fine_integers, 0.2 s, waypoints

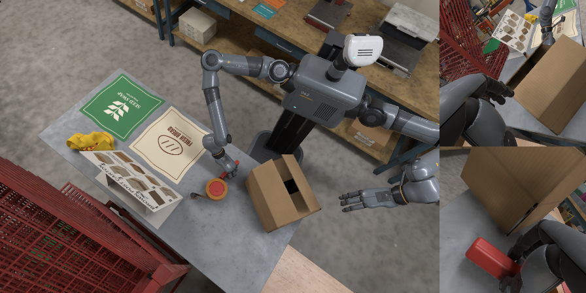R 463 -231 37, 3 10 -99, 31 94 10, 16, tips 17 28 123, 25 60 125, 6 61 124, -14 62 121. L 464 270 371, -1 0 -100, -50 87 0, 96, tips 17 13 122, 29 -106 123, 6 -107 125, -18 -107 121. Base. Camera 921 -151 1299, -40 -13 -91, -45 89 7
46295,-23074,3664,4975,30841,1615,1636,1717,2797,12323,2471,6035,12467,560,6130,12441,-1393,6201,12065,46442,26984,37067,8119,-30247,-8,9600,1652,1280,12172,2910,-10638,12331,560,-10661,12479,-1800,-10713,12105,0,0,0

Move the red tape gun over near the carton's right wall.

43147,-23046,3769,4932,30893,1798,140,2109,5307,11422,2373,4461,11863,560,5385,12128,-1399,5785,11914,46406,26995,37086,8123,-30257,-9,9600,1668,1225,12200,2910,-10735,12284,560,-10708,12495,-1836,-10689,12112,1,0,2
